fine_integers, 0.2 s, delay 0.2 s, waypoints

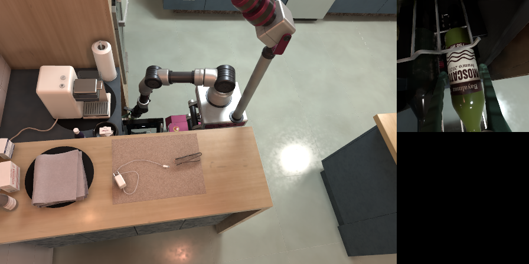R 651 -95 417, 56 0 -83, 0 -100 0, 82. Camera 504 901 2219, -20 -43 -88, -98 15 14
65078,-9532,41711,30040,77,9139,8185

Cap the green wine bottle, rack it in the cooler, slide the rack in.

64280,-9644,42631,30071,120,9089,8185
